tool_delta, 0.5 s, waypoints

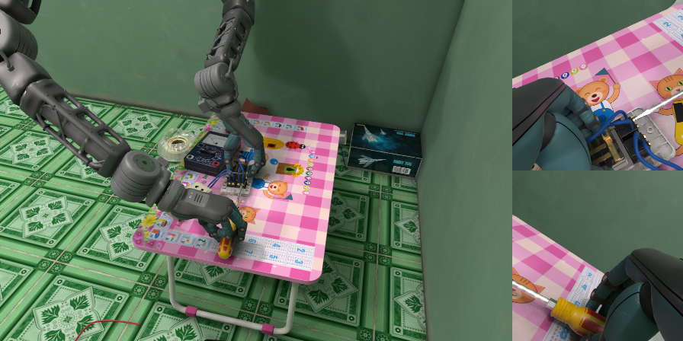R -39 602 563, 36 93 -1, 92 -35 -18, 23, tips 14 24 125, 24 62 126, 6 63 125, -10 41 60. L -24 603 787, -19 96 -18, -97 -16 20, 35, tips 14 -22 124, 20 -71 125, 5 -71 125, -12 -70 121. Base. Camera 924, 2 61 79, 100 -3 0

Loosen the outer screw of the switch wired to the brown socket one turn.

R501499500509500502485t501506499i499498499m500498499r500500501 L498500504499500500485t502463485i500520494m500508498r500507498 B500500500
